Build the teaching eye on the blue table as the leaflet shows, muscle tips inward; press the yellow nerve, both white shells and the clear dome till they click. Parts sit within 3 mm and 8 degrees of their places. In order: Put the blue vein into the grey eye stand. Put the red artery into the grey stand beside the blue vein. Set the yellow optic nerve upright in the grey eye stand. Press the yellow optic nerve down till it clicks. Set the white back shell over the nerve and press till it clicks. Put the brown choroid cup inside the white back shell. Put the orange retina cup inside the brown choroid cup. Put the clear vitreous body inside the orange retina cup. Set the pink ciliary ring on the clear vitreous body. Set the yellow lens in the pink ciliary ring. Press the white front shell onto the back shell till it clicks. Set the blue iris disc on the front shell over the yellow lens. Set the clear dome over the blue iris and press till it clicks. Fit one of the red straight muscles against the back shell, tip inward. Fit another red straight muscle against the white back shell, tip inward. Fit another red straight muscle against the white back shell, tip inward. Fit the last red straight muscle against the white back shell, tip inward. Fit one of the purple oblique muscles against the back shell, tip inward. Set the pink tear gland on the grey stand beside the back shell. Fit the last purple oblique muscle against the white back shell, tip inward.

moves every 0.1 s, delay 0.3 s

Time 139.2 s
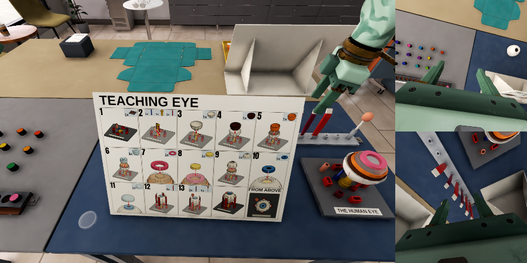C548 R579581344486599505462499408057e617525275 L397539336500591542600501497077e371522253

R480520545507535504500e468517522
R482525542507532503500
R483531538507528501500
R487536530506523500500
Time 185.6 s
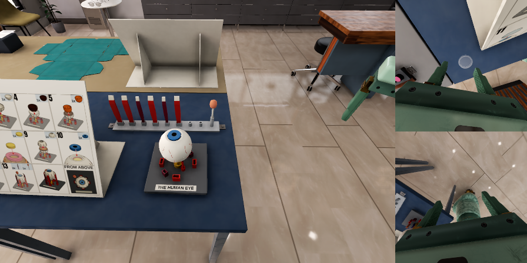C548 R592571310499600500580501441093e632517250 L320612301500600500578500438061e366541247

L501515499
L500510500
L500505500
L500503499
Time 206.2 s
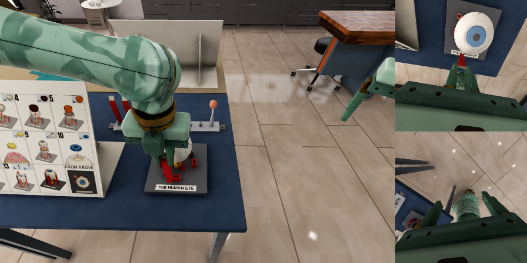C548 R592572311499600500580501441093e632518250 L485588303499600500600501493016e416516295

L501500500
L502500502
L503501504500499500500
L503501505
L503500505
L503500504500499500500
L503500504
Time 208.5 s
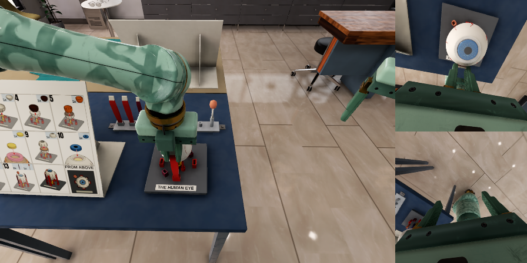C548 R592572311499600500580501441093e632518250 L488592308499600500600501496016e420519297

hold
L500499500500500500500
L500498500
L500493500
L499487498
L495486491
L492490484
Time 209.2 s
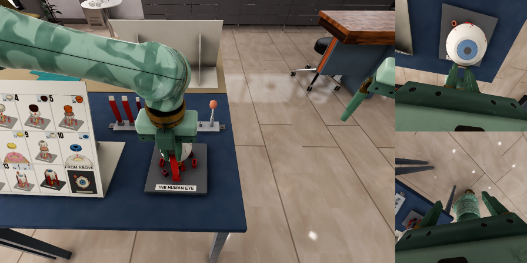C548 R592572311499600500580501441093e632518250 L488591308499600500600501496016e420519297

L493497486499499499500
L496503492
L498505497
L499503498
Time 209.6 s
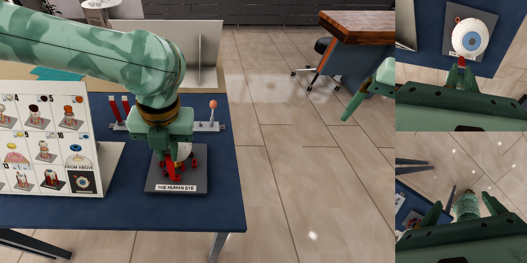C548 R592572311499600500580501441093e632518250 L486587304499600500600501496016e417515295

hold
hold
hold
hold
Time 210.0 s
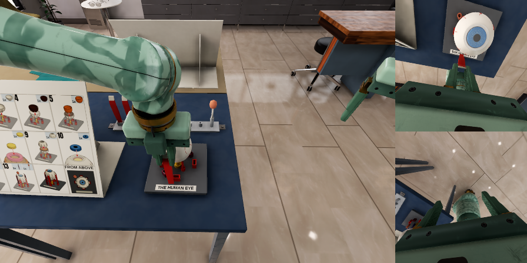C548 R592572311499600500580501441093e632518250 L485588303500600499600500497016e416516295

hold
L501500501
L502500503501500500500
L502500504
L502500505
L503500505501501500500
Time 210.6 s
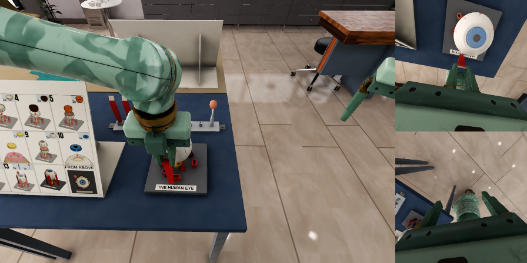C548 R592572311499600500580501441093e632518250 L486588303500600500600500497016e416516295

L503500505
L503499505501500500500
L502500504
L502500504501500500500
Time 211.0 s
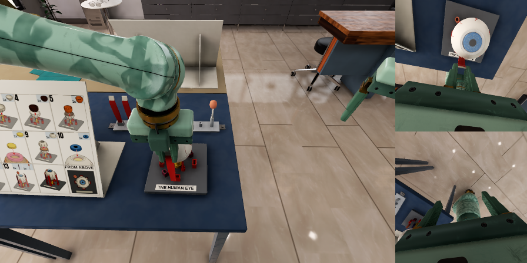C548 R592572311499600500580501441093e632518250 L487589305500600501600500496016e417516296

L502501504
L502502503
L501504500
L500506499
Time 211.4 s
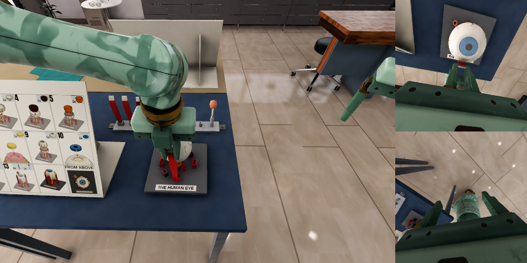C548 R592572311499600500580501441093e632518250 L488589308500600502600500496016e418516296

L499506499
L500505499
L500505500
L500505500
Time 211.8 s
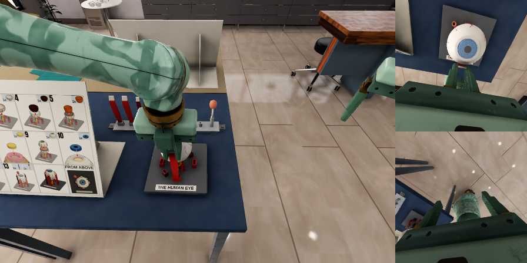C548 R592572311499600500580501441093e632518250 L488591308500600502600500496016e419517297

L500505499
L500506500
L500506500
L500500500
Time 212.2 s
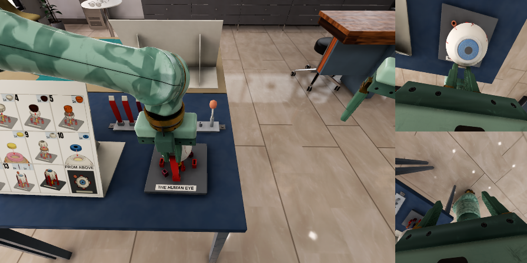C548 R592572311499600500580501441093e632518250 L488593308500600502600500497016e419519297

hold
hold
hold
hold
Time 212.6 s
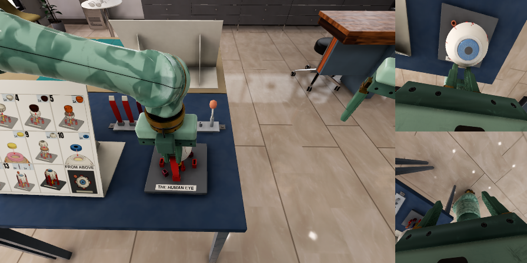C548 R592572311499600500580501441093e632518250 L488594308500600502600500497016e419519297

hold
L500500500500500500517
hold
hold
hold
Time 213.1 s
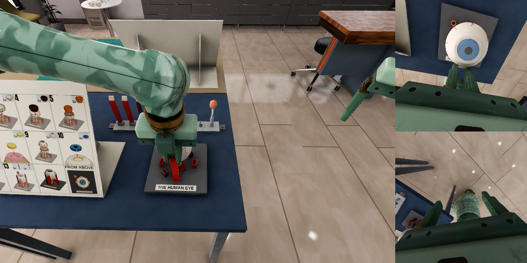C548 R592572311499600500580501441093e632518250 L488594308500600502600500497016e419519297

L499496499
L499488499
L499478501
L498469505
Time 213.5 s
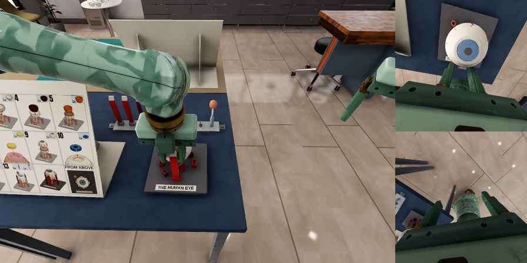C548 R592572311499600500580501441093e632518250 L488594308500600502600500497033e419519297

L494466511
L487470524
L480478535499499500500
L477489541
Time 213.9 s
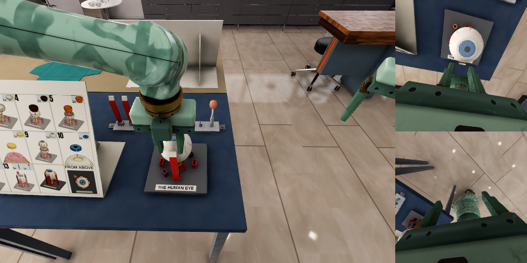C548 R592572311499600500580501441093e632518250 L488583310500600502600500496033e418514296

L476498543
L476504543500499501500
L476509542499499501500
L477513539
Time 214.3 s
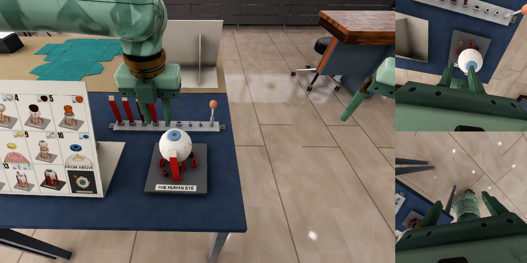C548 R592572311499600500580501441093e632518250 L479576325500600501600500497033e414512293

L481514533
L486513524
L492511515
L497507507
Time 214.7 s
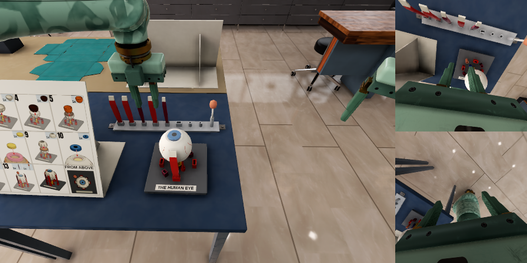C548 R592572311499600500580501441093e632518250 L470579342500600499600500498033e414519295

hold
hold
hold
hold
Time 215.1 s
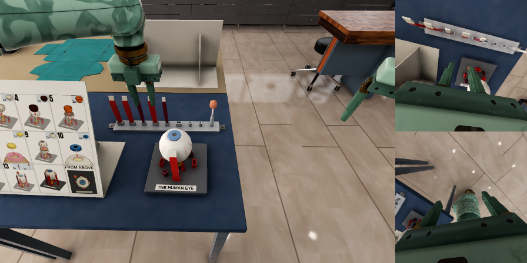C548 R592572311499600500580501441093e632518250 L467583348500600500600500498033e415523297

hold
B503500500
B508501500
B514502500
B517502500
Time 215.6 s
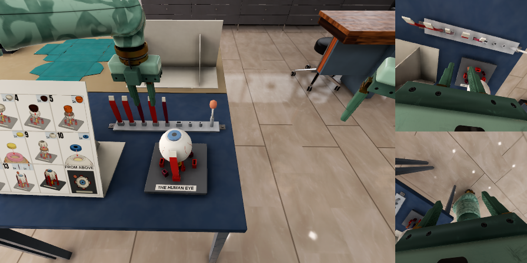C548 R592572311499600500580501441093e632518250 L467583348500600500600500498033e415523297

B519502501
L500499499 B520502501
B519502500
B517501500
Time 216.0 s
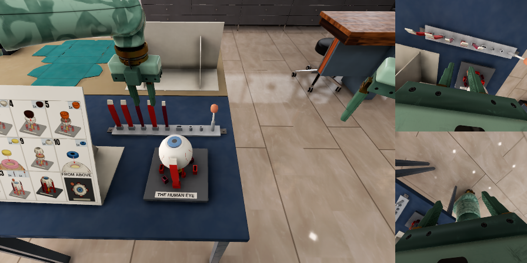C548 R592572311499600500580501441093e632518249 L467583348500600500600500498033e416523296

B514501500
B509501500
hold
hold
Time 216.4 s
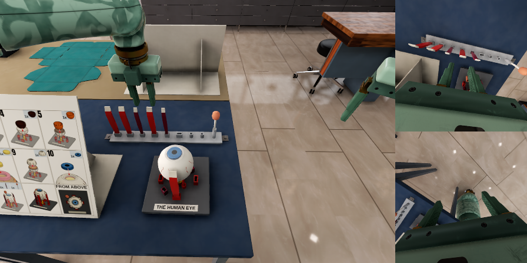C548 R592572311499600500580500441093e632518249 L467583348500600500600500498033e415523296

hold
hold
hold
hold
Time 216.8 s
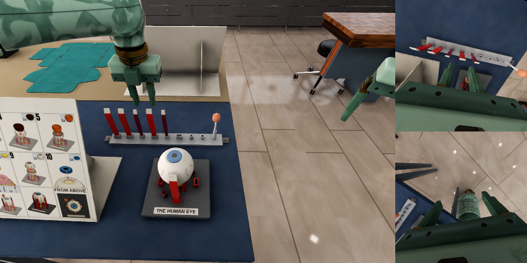C548 R592572311499600500580501441093e632518250 L467583348500600500600500498033e415523297

hold
hold
L500500500
L500501500
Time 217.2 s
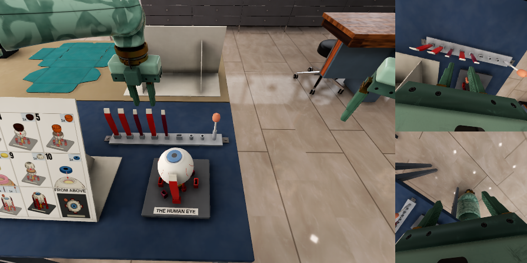C548 R592572311499600500580501441093e632518250 L467583348499600500600501498033e415523297

hold
hold
hold
hold
L501509499500499499500
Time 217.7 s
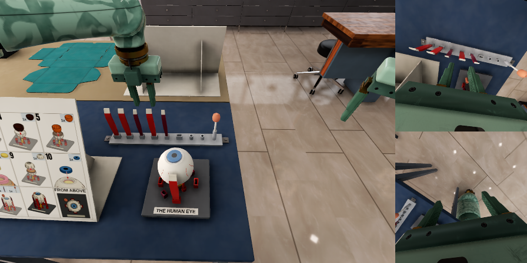C548 R592572311499600500580501441093e632518250 L467584348500600500600500498033e415523297

L501518499
L501521499
L500519499
L500515499
L500510499
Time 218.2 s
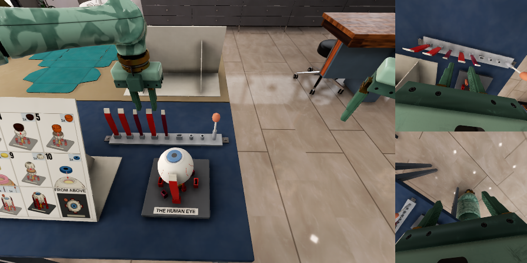C548 R592572311499600500580501441093e632518250 L467589348500600500600500499033e415525298

L500506499
hold
L500500500
hold
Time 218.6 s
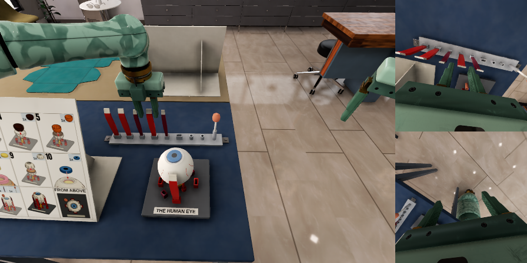C548 R592572311499600500580501441093e632518250 L467595348500600500600500499033e415529298

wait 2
L500500499500499500478
hold
L500499499500500500500
hold
L499494500
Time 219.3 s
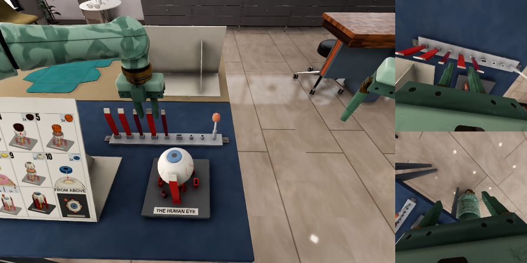C548 R592572311499600500580501441093e632518250 L467595348500600500600500500019e415530298

L499485500500500500494
L505479505500499500500
L515478513500497500500
L526478519500493500500
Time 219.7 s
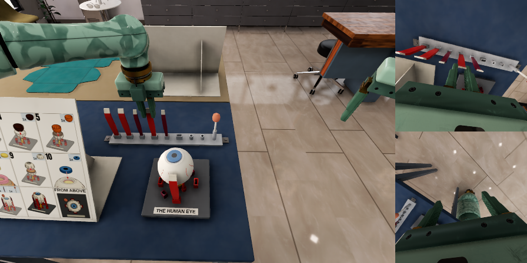C548 R592572311499600500580501441093e632518250 L467594348500600500600500500016e415529298

L535478522500488501500
L540476519501483501500
L543474514501480500500
L543472506501477500500e551495499
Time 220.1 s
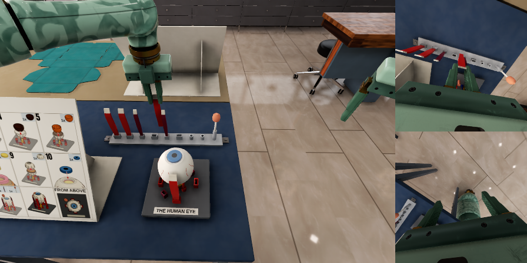C548 R592572311500600500580500441093e632518250 L475584354501600499600500507016e423525300

L543471499501475500500e546499496
L542472491501474500500e540498495
L540474483501473500500e531496495
L537477474501472500500e515494496
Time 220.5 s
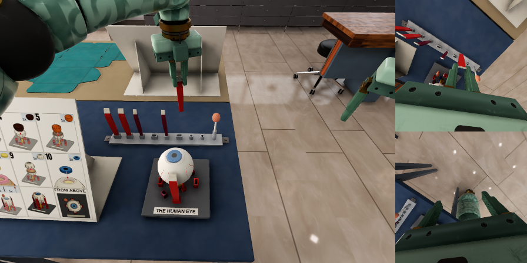C548 R592572311500600500580500441093e632518250 L493573359500600499593500538016e447523301

L532482466501472500500
L525489459501472500500
L516499453500472500500
Re500500500 L506511451499473500500e475478496
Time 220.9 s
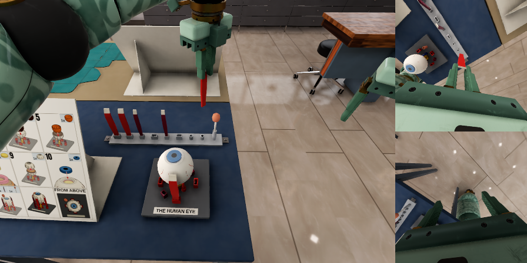C548 R592572311499600500580501441093e632518250 L510563350500600500571500571016e459521299

L498520452499475499500e479464489
L491527456499477499500e487451478
L484532460498478500500e498449471
L480534466498480500500e504460473
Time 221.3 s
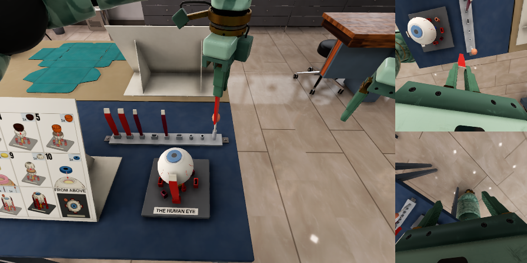C548 R592572311499600500580501441093e632518250 L516564331500600501538499593016e452512298

L478533473499485500500e506472478
L481529480500490500500e506484486
L489521488e504494495
L495513494e502500500
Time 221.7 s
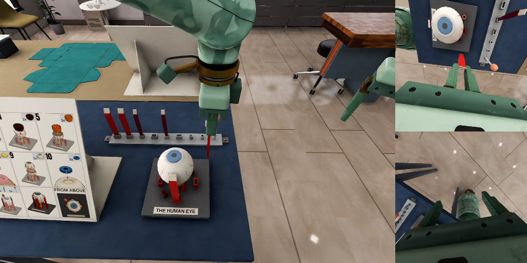C548 R592572311499600500580501441093e632518250 L510578315500600500508500600016e450493288

L497507497
L498503498
hold
hold
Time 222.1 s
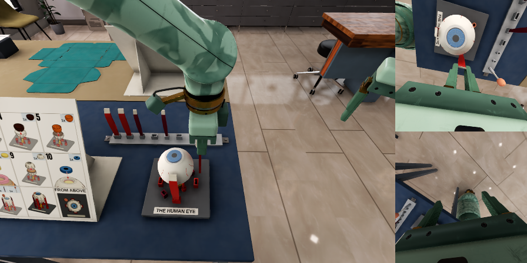C548 R592572311499600500580501441093e632518250 L505586311500600500502500600016e452490284

hold
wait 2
L500500498
L499500496
L498500495
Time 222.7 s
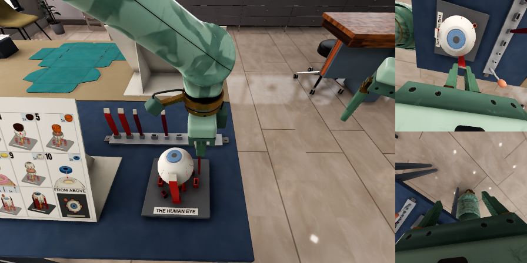C548 R592572311499600500580501441093e632518250 L505587310500600500502500600016e452490284

L498500495
L498500494
L497501494e501496496
L498501494e503496496
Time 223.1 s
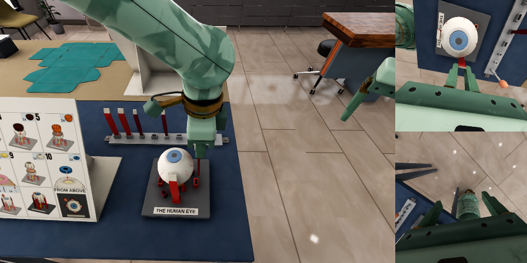C548 R592572311499600500580501441093e632518250 L505587309500600500502500600016e452489284

L498500494e501496497
L498500494e500496497
L498500494e500497497
L499502496e502500499
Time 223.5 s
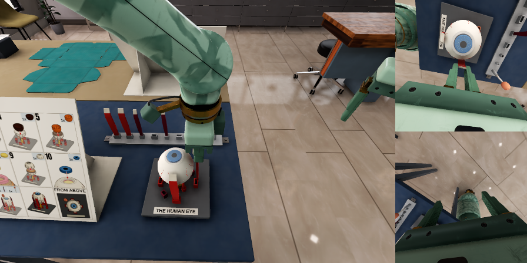C548 R592572311499600500580501441093e632518250 L504588307500600500502500600016e453488283

L499504498
L499506499
L500506499
L500505500
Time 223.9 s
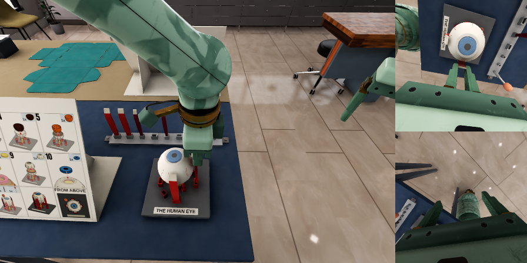C548 R592572311499600500580501441093e632518250 L503588305500600500502500600016e453487282

L500505500
L500505500
L500505499
L500505499
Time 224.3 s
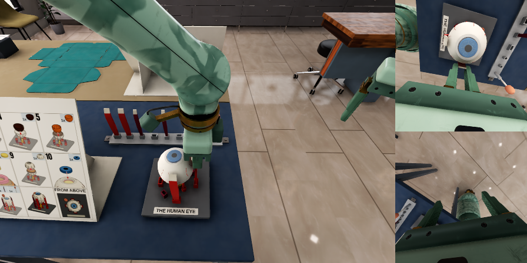C548 R592572311499600500580501441093e632518250 L503591305500600500502500600016e454488283

L500506499
L500506499
L500500500
hold
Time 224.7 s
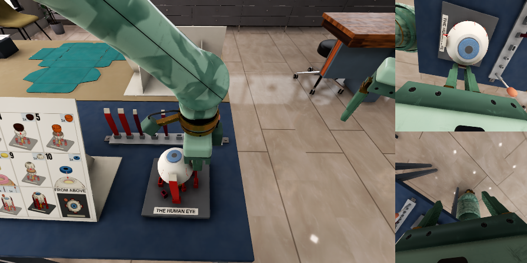C548 R592572311499600500580501441093e632518250 L503593305500600500502500600016e455489283

hold
hold
hold
hold
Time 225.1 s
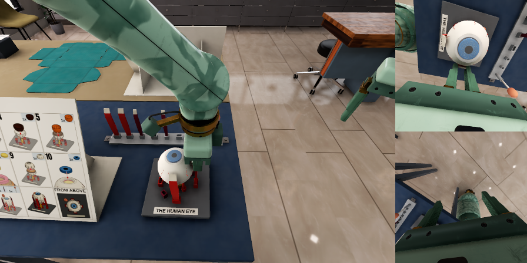C548 R592572311499600500580501441093e632518250 L503594305500600500502500600016e455489283

L500500499500500500517
hold
hold
hold
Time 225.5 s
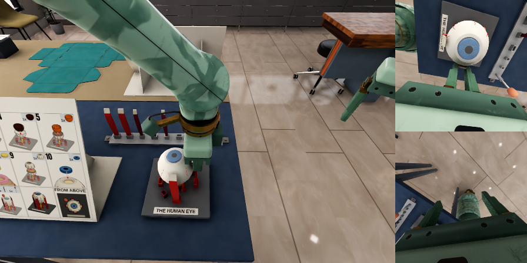C548 R592572311499600500580501441093e632518250 L503594305500600500502500600016e455489284

L500499500
L500493500
L499483500
L496472503500503499500
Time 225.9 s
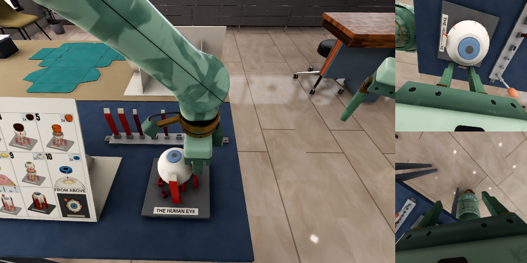C548 R592572311499600500580501441093e632518250 L503594305500600500502500600033e455489283

L490465507500508499500
L479467515499516500500e462498502
L468474524499524500500e452509509
L460483530499531500500e449519513
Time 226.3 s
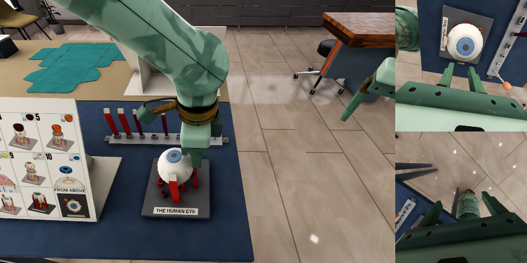C548 R592572311499600500580501441093e632518250 L502585306500600501505499600033e451486282

L457491531500535500500e447530515
L458495531500537500500e448539516
L458499531500538500500e456539512
L458502531500538501500e466532506
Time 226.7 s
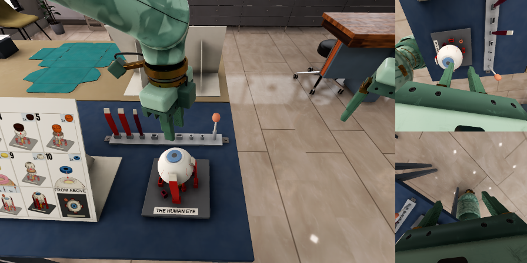C548 R592572311499600500580501441093e632518250 L488575316501600500542500591033e433489284

L458504531500538501500
L458505531500537500500
L458507531500535500500
L459509530500530500500
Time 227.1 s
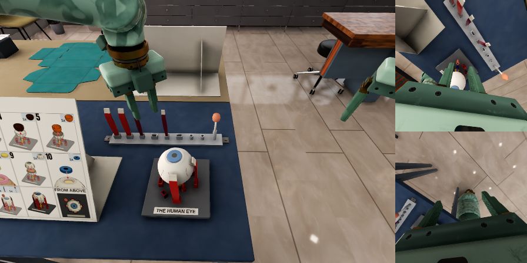C548 R592572311499600500580501441093e632518250 L470575330500600499584500554033e413505289

L462510529500524500500
L472512521500516500500
L485513511
L495510504
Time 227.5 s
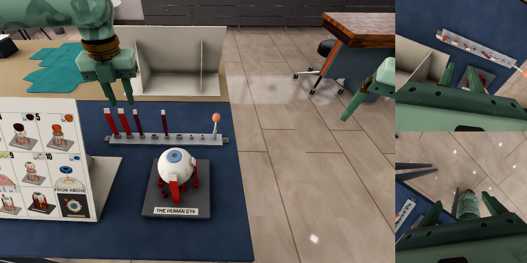C548 R592572311499600500580501441093e632518250 L452578343500600499600500509033e404516290

L498506502501500501500
L499503501
hold
hold
